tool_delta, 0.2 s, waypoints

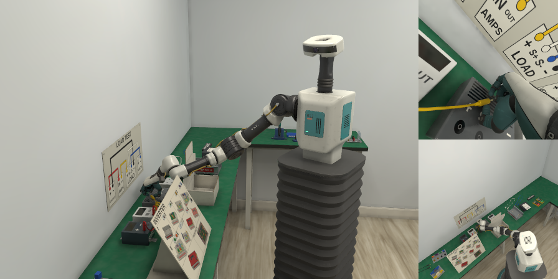R -304 857 1792, -2 98 18, -99 -4 15, 12, tips 17 28 107, 18 66 108, 7 44 74, -10 40 65, -21 39 60. Base. Camera 920, 0 30 96, 100 1 0

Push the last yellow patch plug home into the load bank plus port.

R488499476500500500501t500500499i500500500m500500499r500500500l500500500 B500500500
